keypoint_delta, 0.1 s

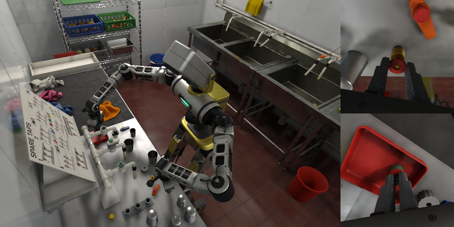R -392 1034 924, 0 100 0, 24 0 97, 8. L 64 1040 553, 20 98 6, -27 0 96, 26. Base. Camera 1095, 5 68 73, 100 -7 0

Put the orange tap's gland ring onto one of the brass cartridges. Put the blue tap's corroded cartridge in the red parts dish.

R500506500502500507498500493 L500509500507500475493500525
